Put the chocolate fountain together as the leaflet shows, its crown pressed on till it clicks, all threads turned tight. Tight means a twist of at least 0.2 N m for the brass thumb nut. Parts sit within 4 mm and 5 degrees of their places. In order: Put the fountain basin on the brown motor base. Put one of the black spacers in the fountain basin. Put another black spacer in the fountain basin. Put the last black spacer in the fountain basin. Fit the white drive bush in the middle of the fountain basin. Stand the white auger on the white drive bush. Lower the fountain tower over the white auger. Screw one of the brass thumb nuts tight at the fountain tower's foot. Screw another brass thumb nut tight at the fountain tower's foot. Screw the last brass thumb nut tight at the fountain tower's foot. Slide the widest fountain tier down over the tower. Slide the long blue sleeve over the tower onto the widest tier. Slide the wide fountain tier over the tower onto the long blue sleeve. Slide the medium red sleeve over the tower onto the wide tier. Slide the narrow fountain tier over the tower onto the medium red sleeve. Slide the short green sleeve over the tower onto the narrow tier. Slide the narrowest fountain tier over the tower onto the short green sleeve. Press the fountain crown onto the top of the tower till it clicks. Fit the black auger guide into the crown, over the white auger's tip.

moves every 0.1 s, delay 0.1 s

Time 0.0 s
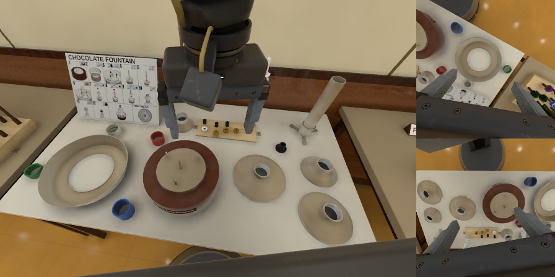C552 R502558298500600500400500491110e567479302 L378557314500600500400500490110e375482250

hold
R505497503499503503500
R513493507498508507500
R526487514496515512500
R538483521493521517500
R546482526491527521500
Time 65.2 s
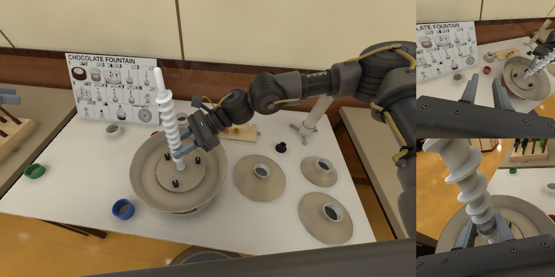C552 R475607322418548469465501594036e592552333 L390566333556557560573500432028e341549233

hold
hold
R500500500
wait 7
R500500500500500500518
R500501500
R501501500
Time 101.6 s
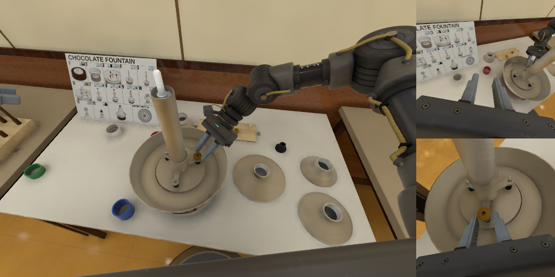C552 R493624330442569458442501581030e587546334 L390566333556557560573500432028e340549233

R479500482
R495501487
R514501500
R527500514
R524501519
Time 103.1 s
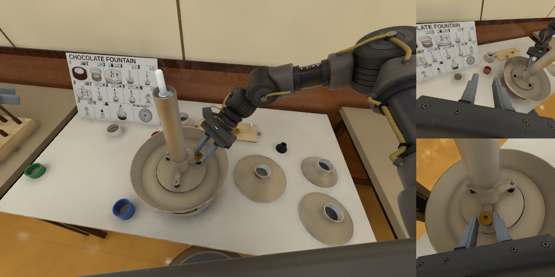C552 R493624328442569456439500579029e586546334 L390566333556557560573500432028e340549233

R495500496500486499500
R496500497500489500500 L498500499
hold
hold
hold
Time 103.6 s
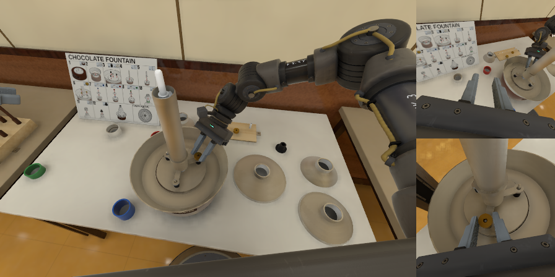C552 R491624328449569449429500570029e580544336 L390566333556557560573500432028e341549234

hold
R499500500500500500471
hold
hold
R500500500500500500500
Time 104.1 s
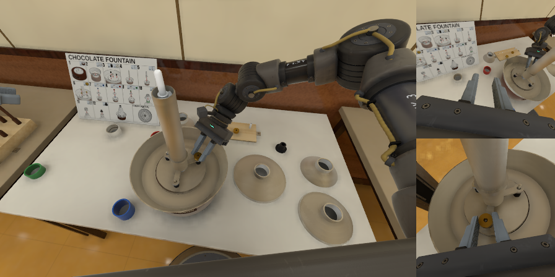C552 R491624328449569449429500570026e579544336 L390566333556557560573500432028e341549233

hold
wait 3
R500500500500505500500
R500500500500509500500
R500500501500513500500
R500500501500513500500
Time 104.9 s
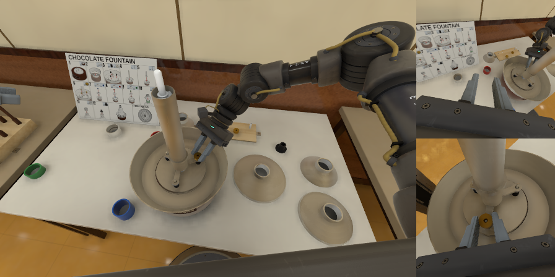C552 R491624328446569452434500575026e581545335 L390566333556557560573500432028e341549233

R500500501500511500500
R500500501500508500500
R501500500500506500500
R500500500500505500500
R500500500500504500500
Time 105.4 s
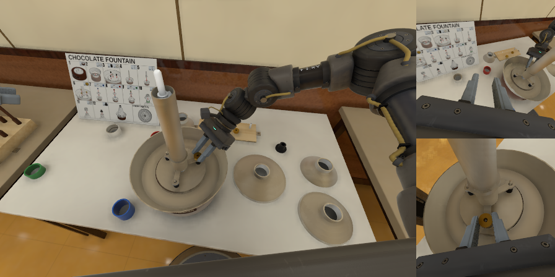C552 R491624328440569461446500584025e588547334 L390566333556557560573500432028e341549233

R500500500500505500500
R500500500500508500500
R500500501499511500500
R500500501499510500500
R501500501500508500500
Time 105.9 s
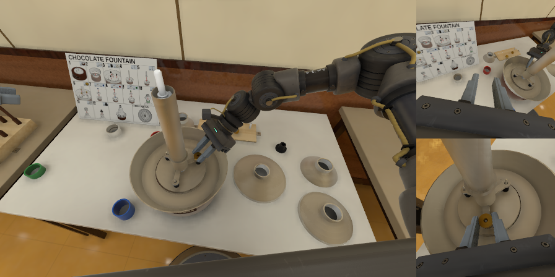C552 R491624328435569468456500590025e592549333 L390566333556557560573500432028e341549234

R500500500500499500500
hold
hold
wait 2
R500500500500499500510
R500500500500499500508
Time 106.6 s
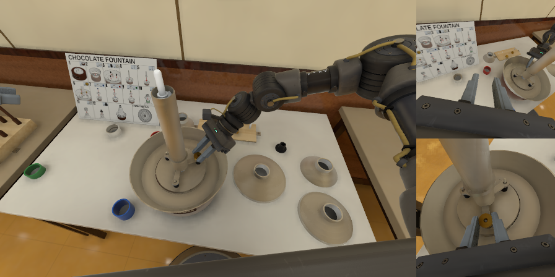C552 R491624328435569468456500590025e592549333 L390566333556557560573500432028e341549234

hold
hold
R501500500
R501499500
hold
hold
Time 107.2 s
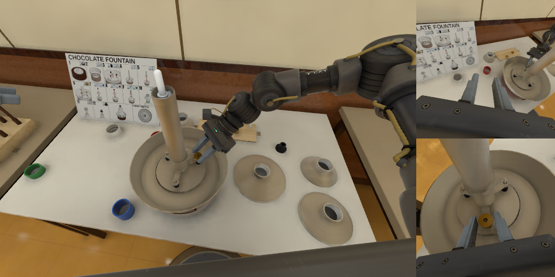C552 R491624328435569468455500590033e592549333 L390566333556557560573500432028e341549233

hold
R506489503 L511505501501502500511
R513477506 L523511504501503500500
R523462510500502500500 L537517512501505500500
R533457512500505501500 L546520520501506500500
R544455514500510502500 L552524528501507500500
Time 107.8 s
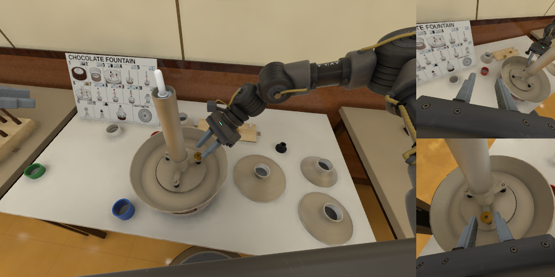C552 R497614331435569469457500590033e601541329 L400570336559557558570501429039e341551241

R553458515500515502500e559479465 L554525532500507501500
R558462515500518502500e563484458 L555525533500507501500
R559464515500519503500e560489453 L554525533500507501500
R561466514500520503500e558495448 L553527533499508501500
R562468514500521503500e553499445 L552528532499508501500
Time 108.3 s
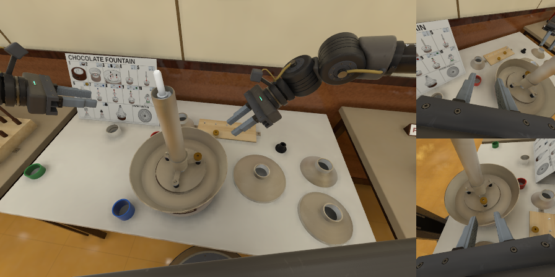C552 R520597337427567486479498598033e625535314 L423582350564557551562501421039e346556263

R563470515500522503500e548503443 L553530531499509502500
R564471515500522503500e541507444 L554532529499509502500
R565473514500522503500e536510444 L553532527499509502500
R565473514500523503500 L553534525499509502500
R566474515500523504500 L553536523499510503500
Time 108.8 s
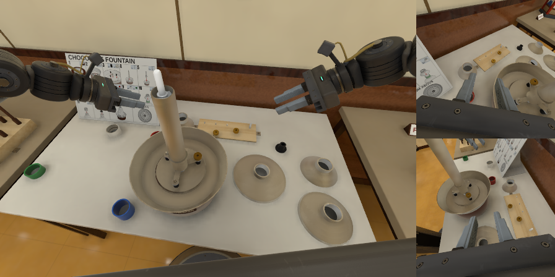C552 R551582344423563514516498599033e647537286 L449596364570560539549501413039e362563289

R565474515501523503500 L552536521499510503500
R562475514500522503500 L552538519499511503500
R556476512500519502500 L552539517499511503500
R544480510500515502500 L552541516499511503500
R531486508500510501500 L552541514499512503500
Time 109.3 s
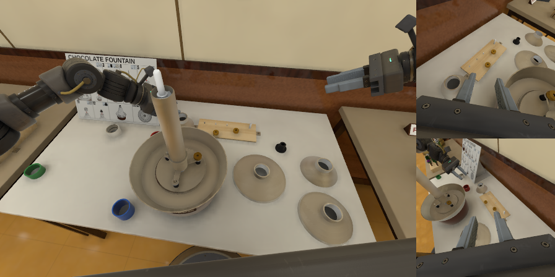C552 R581570351430558541551500586033e656545266 L475614374573564525532501405039e385570309

R515493505500506500500 L551542512499512504500
L550543511499512504500
L544542509500510503500
L537540506500507502500
L525534504500504502500
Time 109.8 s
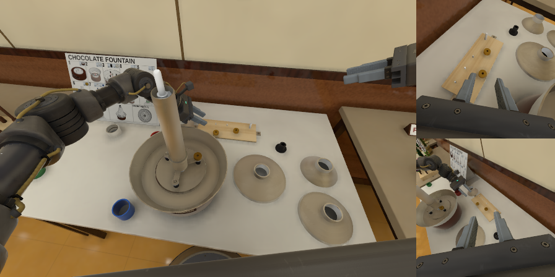C552 R590566353434557548559500581033e657546263 L499635380572568509513500401039e417574321

L515526502
L506514501
hold
hold
hold
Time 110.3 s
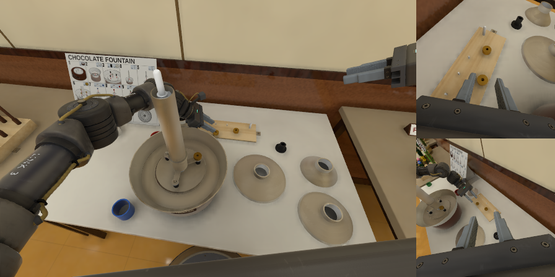C552 R590566353434558548559500581033e657546263 L507646381572570506509500400039e431577321

L500500500
L502505501
L505512502
L507519502501499499500
L508522502
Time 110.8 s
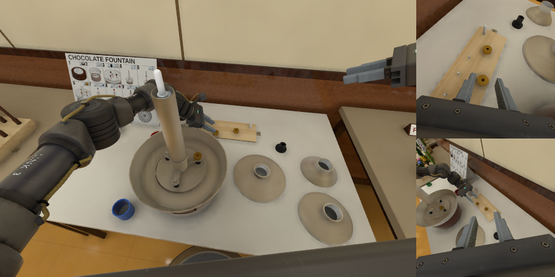C552 R590566353434558548559500581033e657546263 L508648381572570506509500400039e434578321

L508522501
L507517502500500500500
L504512501
hold
hold
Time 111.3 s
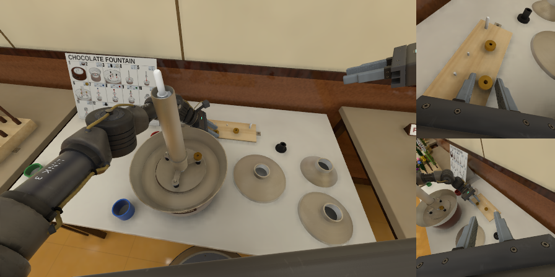C552 R590566353434558548559500581033e657546263 L511657382572569507510500400039e444583320

hold
hold
hold
L501500500500500500461
hold
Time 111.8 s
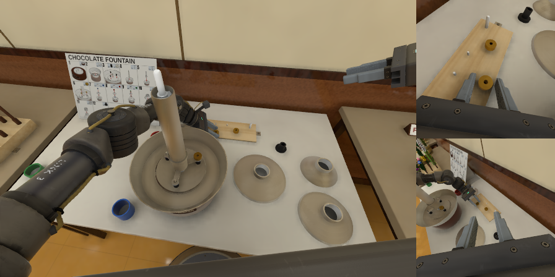C552 R590566353434558548559500581033e657546263 L511657382572569507510500400035e444583319

hold
hold
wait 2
L499489500
L498476500
L494458499500501500500
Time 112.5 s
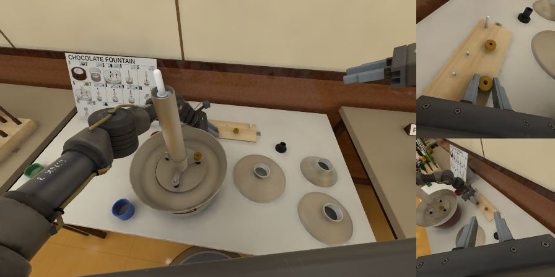C552 R590566353434558548559500581033e657546263 L511656382572569507510500400025e443583320

L489449496500502500500
L480442493500503500500
L473441490500505500500
L466443486499506500500
L463447481499507499500
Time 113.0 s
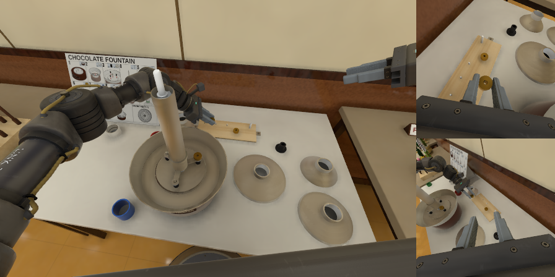C552 R590566353434558548559500581033e657546263 L504632380572569505507501400025e424570322

L459454473499507499500
L456463466500507499500
L454476459499507500500
L453486454499508500500
L454497451499508500500
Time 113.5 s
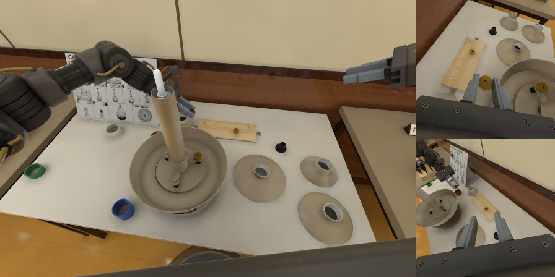C552 R590566353434558548559500581033e657546263 L485612367572569498496501400025e398560317

L454505450499507500500
L453508450499506499500
L453507452499505499500
L460504457499504499500
L471504465499503500500
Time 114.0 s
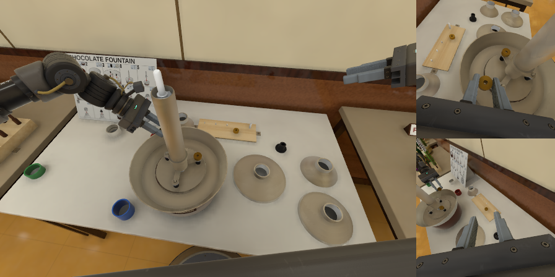C552 R590566353434558548559500581033e657546263 L460613342572569490486501401025e369561298

R501500500 L490506477
L506509489
L511507496
hold
L501500500
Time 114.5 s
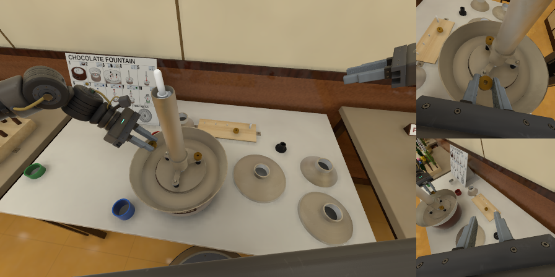C552 R590566353434558548559500581033e657546263 L458616334571569488483500401025e367563294

hold
hold
L511501498
L522502496
L525506496
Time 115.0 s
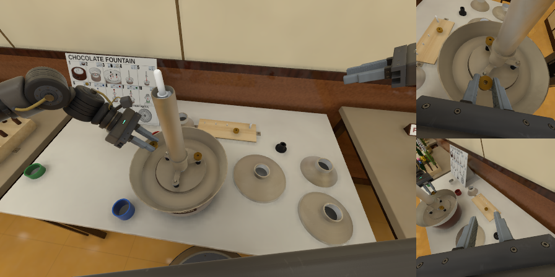C552 R590566353434558548559500581033e657546263 L459616334571569488484500401025e367564295

L519510497
L510513498
L503513499
L500512500
L500511499
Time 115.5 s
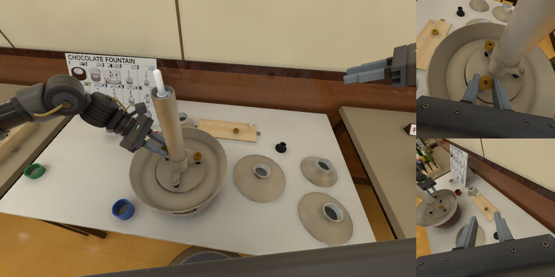C552 R590566353434558548559500581033e657546263 L467621332571569488484500401025e371568298

L499508500
L499503500
hold
hold
L499500500500500500500
hold
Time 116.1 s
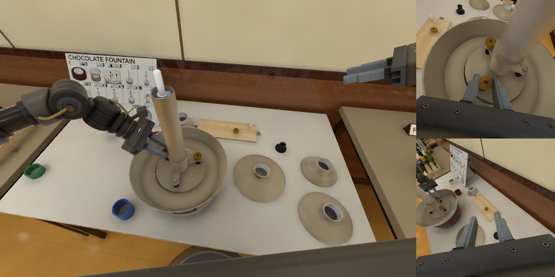C552 R590566353434558548559500581033e657546263 L467623332572569488483500401025e371569298

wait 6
L500500500500500500510
L500500500500500500504
hold
L495501498
L488503496
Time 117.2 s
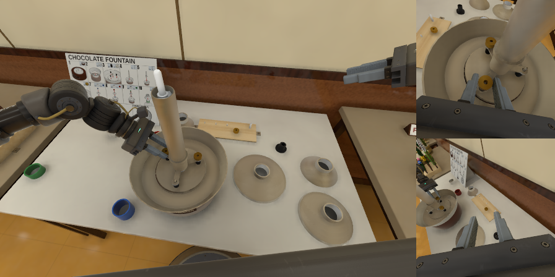C552 R590566353434558548559500581033e657546263 L467623332572569488483500401029e371569298

L496503494
L516503492
L526501494
L521501502
L499500508
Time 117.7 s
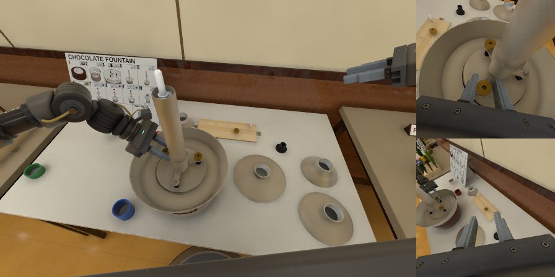C552 R590566353434558548559500581033e658546263 L471624331572569489484501401030e373571298

L477500510
L470499506
L479499497
L502500491
L524500489
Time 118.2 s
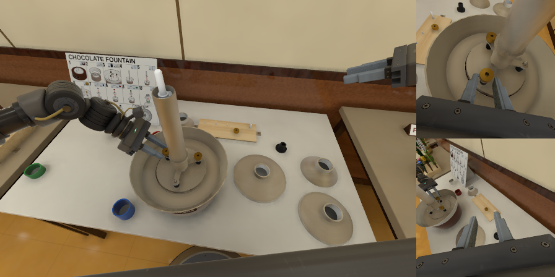C552 R590566353434558548559500581033e658546263 L464624332572569489484500401030e370569296

L531500494
L521500502
L499499508
L475499510
L469500506
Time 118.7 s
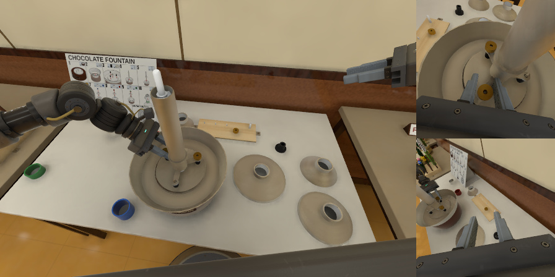C552 R590566353434557548559500581033e657546263 L470624333571569488483500401031e374571300

L479500497
L503500491
L525500488
L531499494
L521500502
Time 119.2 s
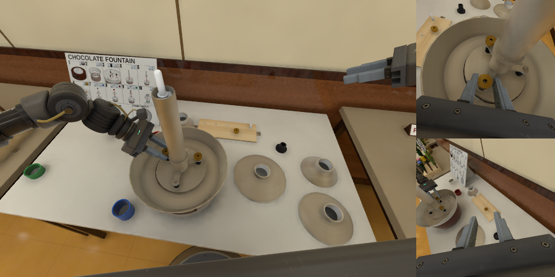C552 R590566353434558548559500581033e657546263 L469624331572569489484501401031e371570297

L498499508
L475500510
L469500506
L479500497
L502500490
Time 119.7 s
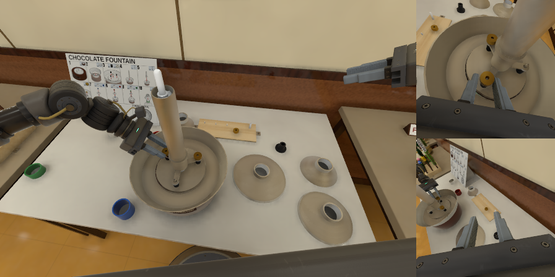C552 R590566353434558548559500581033e657546263 L464624333572569488483500401029e371570298

L524500489
L531500493
L521499502
L499499508
L476499511e491490494
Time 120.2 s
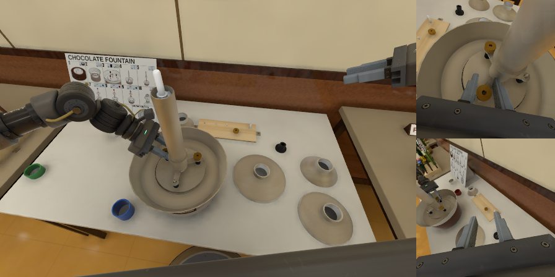C552 R590566353434558548559500581033e657546263 L471624332571569488484500401030e373572300

L470500505
L479499497
L502500491
L524500489
L530500494
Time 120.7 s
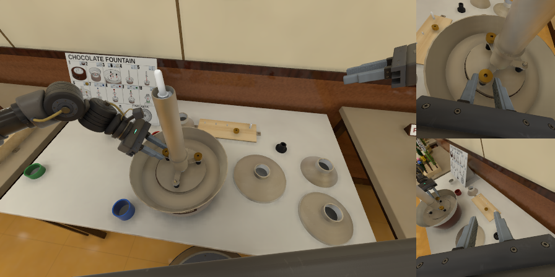C552 R590566353434558548559500581033e658546262 L465624332572569489484501401030e370569296

L521500502
L498500508
L476500510
L470500506
L479500497
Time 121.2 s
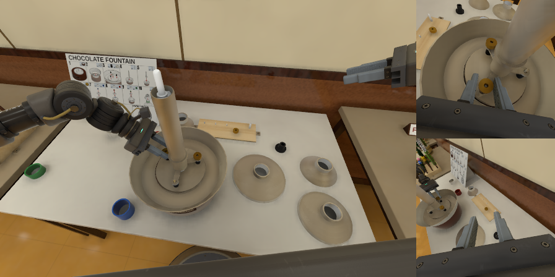C552 R590566353434557548559500581033e657546263 L466624333571569488483500401030e372570300

L502500491
L524500489
L530500494
L521500502
L498500508
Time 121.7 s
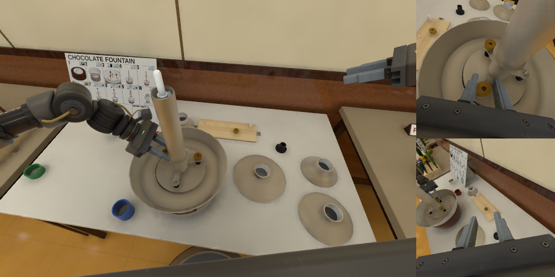C552 R590566353434558548559500581033e657546263 L471624331572569489484501401029e372571298

L476500510
L469500506
L479500497
L502500491
L524500489
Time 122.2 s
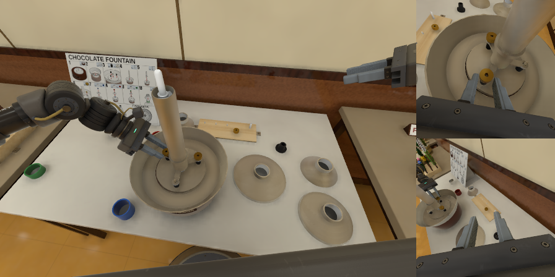C552 R590566353434558548559500581033e658546263 L464624332572569489484500401030e370570296

L531500493
L521500502
L499500508
L475499511
L470500510
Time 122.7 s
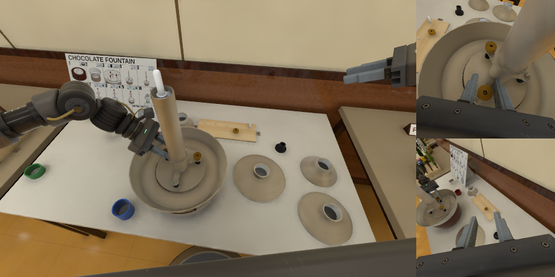C552 R590566353434557548559500581033e657546263 L468624333571569488483500401031e372571300

L480500508
hold
hold
hold
L500500497
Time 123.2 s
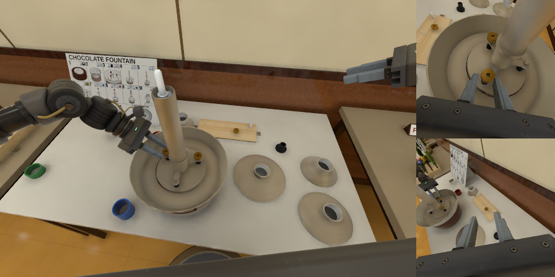C552 R590566353434558548559500581033e657546263 L463624334571569487483500402030e371570298

L501500491
L515500488
L528499490
L528500497
L513500505
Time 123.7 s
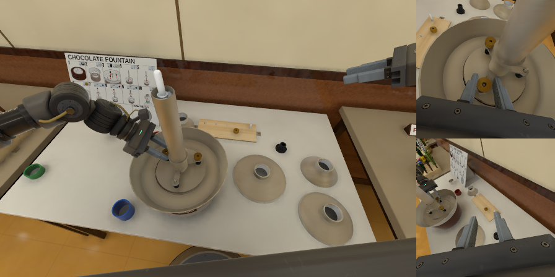C552 R590566353434558548559500581033e657546262 L470624331572569489484501401030e372571297

L489500510
L471499508e488491492
L471500503e484490488
L486500494e488495490
L511500489
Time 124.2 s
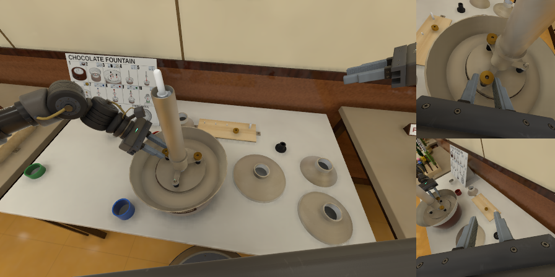C552 R590566353434558548559500581033e657546263 L464624333572569488484500401029e371569297

L529499490
L528499496
L515500504
L490500509
L473500509
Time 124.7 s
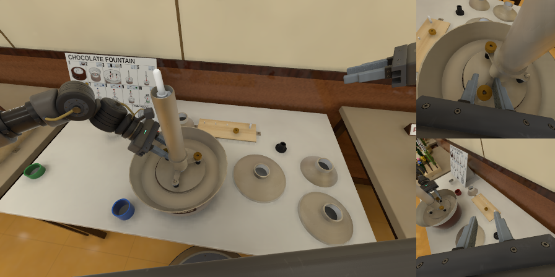C552 R590566353434557548559500581033e657546263 L471624332571569488483500401030e373570300

L475501506500497500500
L492500500500493500500
L504500498500488500500
L507499498500486500500
L504499499500489500500
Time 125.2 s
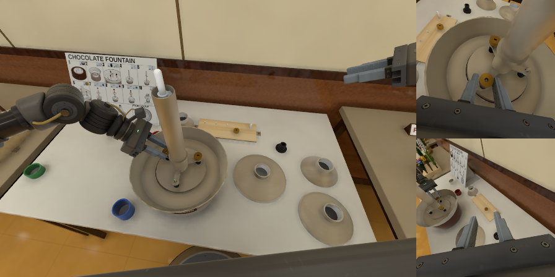C552 R590566353434558548559500581033e657546263 L466624332572569495494500400029e369570295

hold
hold
hold
hold
L500500499500500500471
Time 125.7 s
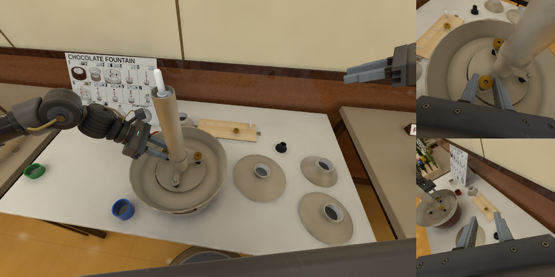C552 R590566353434558548559500581033e657546263 L467624333573569500501500400029e367572293

L500500499
hold
hold
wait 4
L500500499500505500500
L500500499500510500500
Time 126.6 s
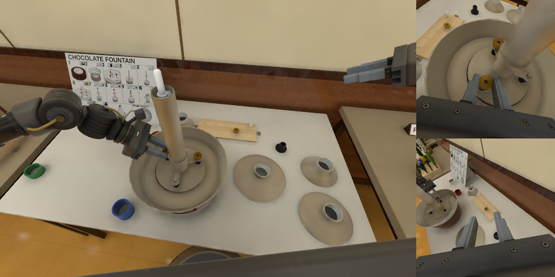C552 R590565353434558548559500581033e657546263 L467624333573569501501500400026e367572293

L500500499500514500500
L500500499500514500500
L500500499501511500500
L500500499501508500500
L500500499500505500500
